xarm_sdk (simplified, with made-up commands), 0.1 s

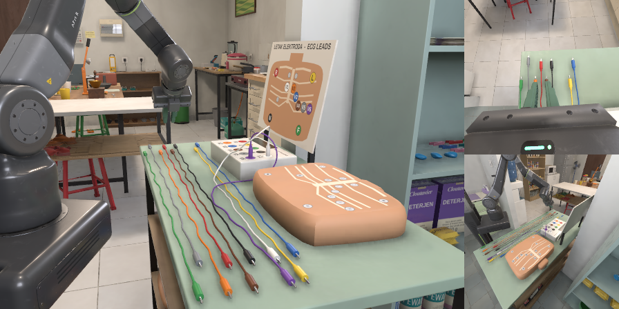R 654 -128 126, 56 27 -79, 43 -90 0, 14. Camera -551 -450 342, 96 9 -26, 10 -100 0
arm.set_servo_cartesian([653.5, -128.3, 125.7, 179.8, -38.2, 25.7])
arm.set_gripper_position(110)

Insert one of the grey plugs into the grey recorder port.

arm.set_servo_cartesian([675.4, -84.7, 100.9, 180.1, -49.3, 24.2])
